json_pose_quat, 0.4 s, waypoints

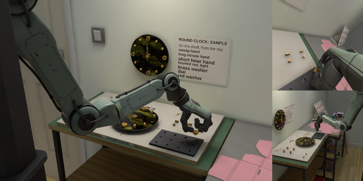R 477 -455 912, 0 0 -100, 27 -96 0, 6, tips 23 37 129, 24 72 130, 8 52 79, -13 50 71. Base. Camera -572 -467 1517, 90 22 -38, 23 -97 -2
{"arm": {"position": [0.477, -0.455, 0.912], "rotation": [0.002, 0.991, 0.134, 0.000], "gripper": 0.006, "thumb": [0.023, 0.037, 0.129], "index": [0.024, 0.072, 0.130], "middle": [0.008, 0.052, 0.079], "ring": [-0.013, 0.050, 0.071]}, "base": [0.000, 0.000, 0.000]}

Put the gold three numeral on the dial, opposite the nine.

{"arm": {"position": [0.485, -0.436, 0.918], "rotation": [0.000, 0.962, 0.274, -0.003], "gripper": 0.000, "thumb": [0.023, 0.041, 0.127], "index": [0.025, 0.068, 0.128], "middle": [0.008, 0.053, 0.076], "ring": [-0.013, 0.051, 0.068]}}
